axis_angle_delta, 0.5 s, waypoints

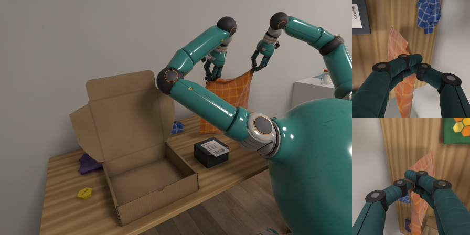R 475 -54 1157, 46 8 -89, -87 -16 -46, 0, tips 0 -4 145, 12 -2 146, -12 4 147. L 425 228 1155, 47 8 -88, 87 15 47, 0, tips 0 4 142, 12 8 141, -12 -1 145. Base. Camera -398 628 1362, 89 -25 -39, -30 -95 -9

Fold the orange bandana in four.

right position: 0.1 0.1 0.0; rotation: -0.19 -0.97 0.13 0.6; thumb: 0.0 2.7 -1.9; index: 0.0 -1.9 -1.2; middle: 0.0 -2.3 -1.3
left position: 0.0 0.1 0.0; rotation: -0.14 0.10 0.99 0.5; gripper: 0.1; thumb: 0.0 -1.8 -1.1; index: 0.0 0.8 -0.6; middle: 0.0 1.8 -1.1
